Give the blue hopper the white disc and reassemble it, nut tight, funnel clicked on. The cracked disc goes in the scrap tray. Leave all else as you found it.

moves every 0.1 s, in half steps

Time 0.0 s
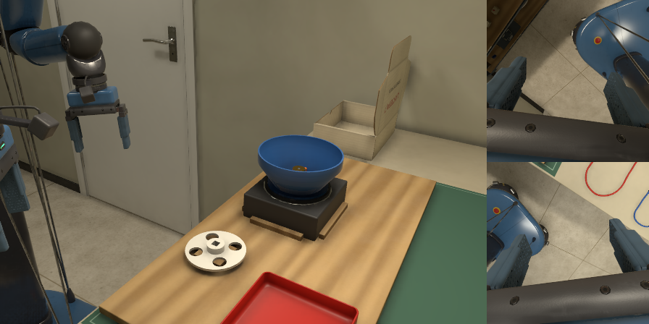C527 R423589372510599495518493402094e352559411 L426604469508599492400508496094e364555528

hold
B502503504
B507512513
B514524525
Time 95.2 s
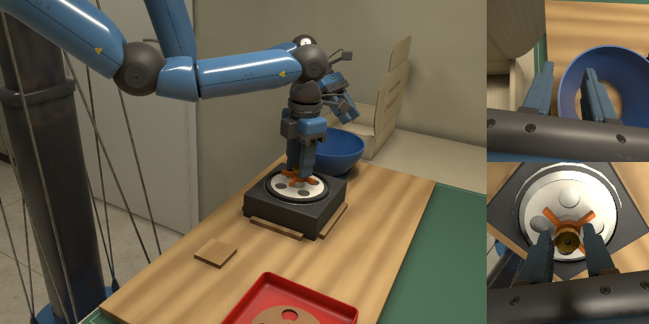C527 R534610455500600500555500416036e455552445 L577603517554567448431500428035e469581529

R497500499500394500500
R500500500500390500500
R500498500500390500500
R500498500500390500500
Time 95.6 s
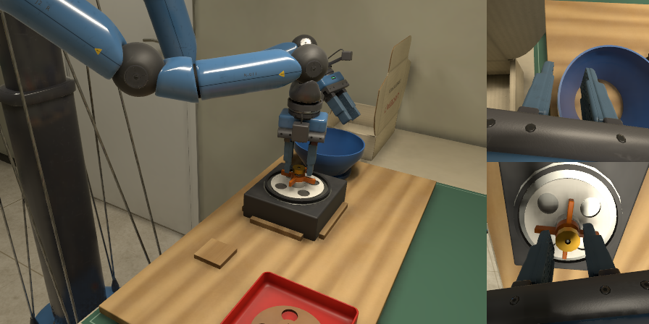C527 R534609455500600500599500484036e455552445 L577603517554567448431500428035e469581529

R500500500500390500500
R500500500500388500500
R500500500500390500500
R500500500500390500500
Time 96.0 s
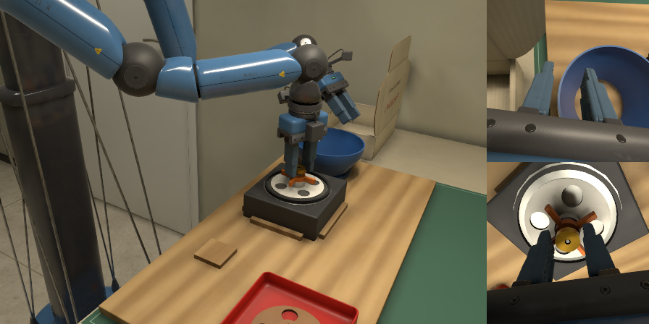C527 R534610455500600500578500563036e455552445 L577603517554567448431500428035e469581529

R498500501500390500500
R498498501500390500500
R500498500500390500500
R500500500500390500500
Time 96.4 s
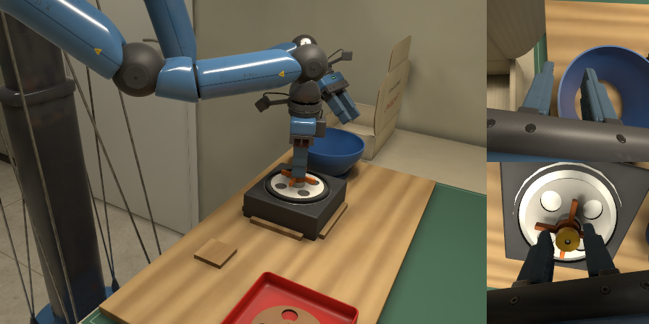C527 R534610455500600500505500600036e455553445 L577603517554567448431500428035e469581529

R499500498500390500500
R499500498500388500500
R500500500500388500500
R500500500500390500500
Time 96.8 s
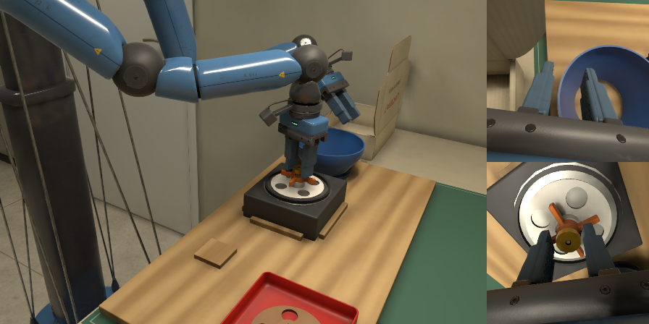C527 R534610455500600500429500570036e455553445 L577603517554567448431500428035e469581529

R500498500500390500500
R500498500499390498500
R498500501499390498500
R498500501500390500500
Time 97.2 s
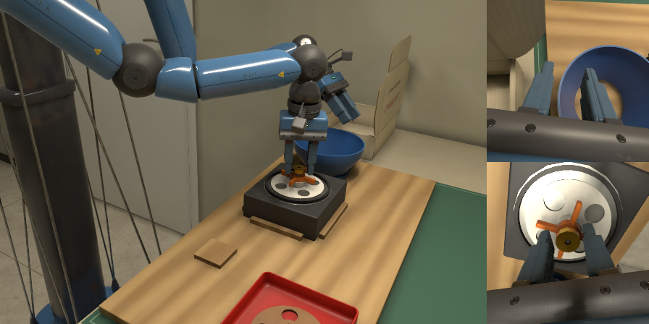C527 R534610455500600500400500494036e455553445 L577603517554567448431500428035e469581529

R500500500500390500500
R500498500500390500500
R500500500500390500500
R500500500500390500500
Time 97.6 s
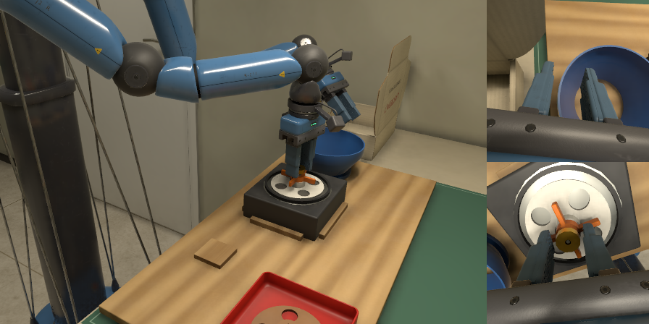C527 R534610455500600500437500422036e455552445 L577603517554567448431500428035e469581529

R500498500499390498500
R500498500499398498500
R497500499500436500500
hold
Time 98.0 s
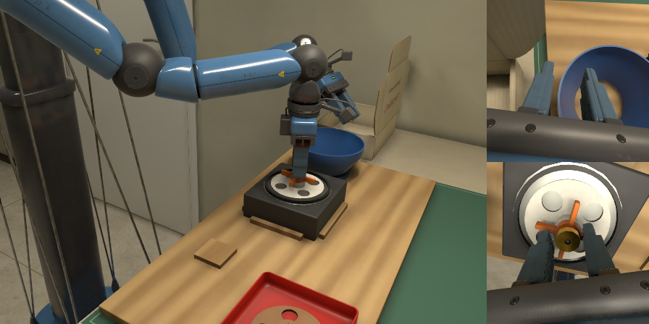C527 R534610455500600500492500400036e455553445 L577603517554567448431500428035e469581529

R500500500500496500500
hold
hold
R500498500500502500463
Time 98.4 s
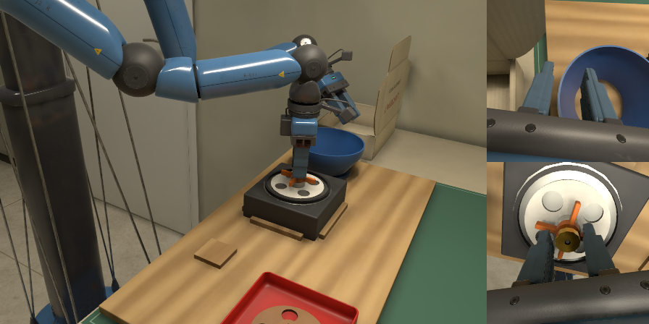C527 R534610455500600500492500400036e455553445 L577603517554567448431500428035e469581529

hold
R500500500500500500500
hold
hold
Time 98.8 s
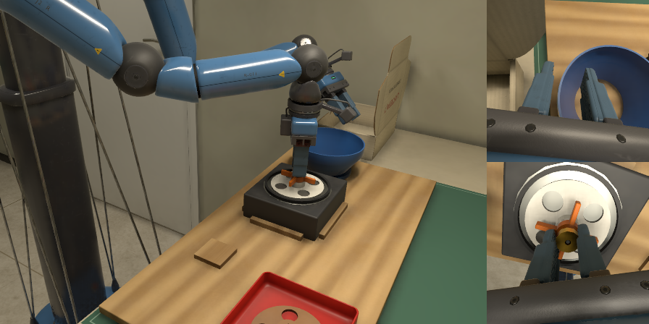C527 R534610455500600500492500400025e455552445 L577603517554567448431500428035e469581529

hold
R500498500500508500500
R499498498500546500500
R500500500500588500500
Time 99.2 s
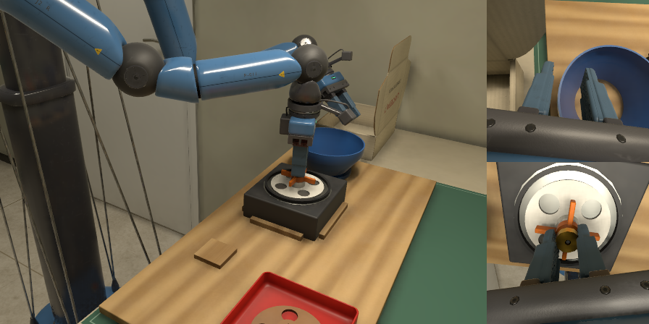C527 R534610455500600500468500405025e455553445 L577603517554567448431500428035e469581529

R498500501500606500500
R498498501500610500500
R500500500500610500500
R500500500500610500500
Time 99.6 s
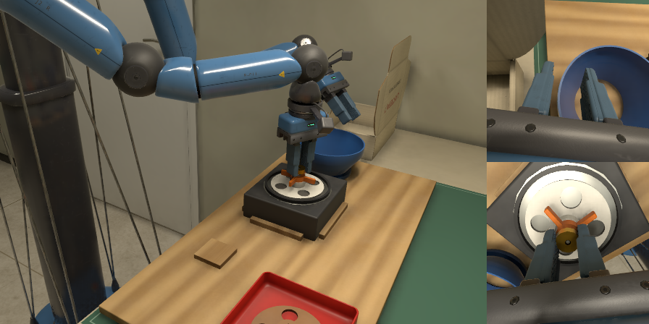C527 R534610455500600500409500459025e455553445 L577603517554567448431500428035e469581529

R500500500500610500500
R500500500500612500500
R500500500500612500500
R500500500500610500500
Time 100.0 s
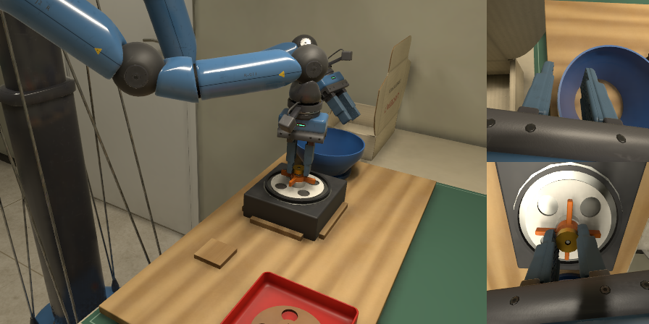C527 R534610455500600500409500541025e455552445 L577603517554567448431500428035e469581529

R500500500500610500500
R500500500500610500500
R500500500500610500500
R500500500500610500500
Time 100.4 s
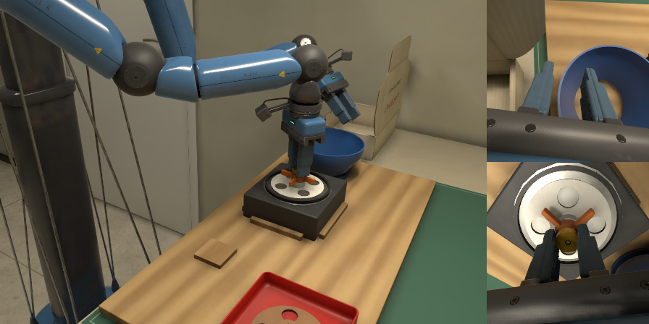C527 R534610455500600500469500595025e455552445 L577603517554567448431500428035e469581529

R500500500500610500500
R500500500500612500500
R500500500500612500500
R500500500500610500500
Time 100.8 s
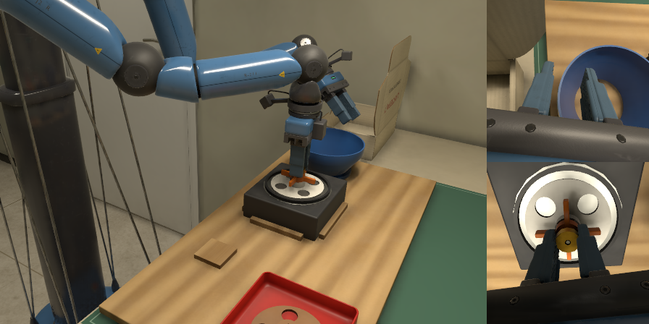C527 R534610455500600500551500586025e455552445 L577603517554567448431500428035e469581529

R500500500500610500500
R500500500500610500500
R500500500500610500500
R500500500500610500500
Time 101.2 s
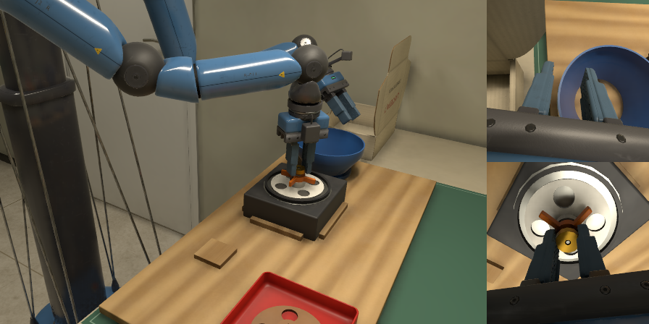C527 R534610455500600500598500521025e455552445 L577603517554567448431500428035e469581529

R499500498500610500500
R499500498500610500500
R499500498500612500500
R499500498500612500500
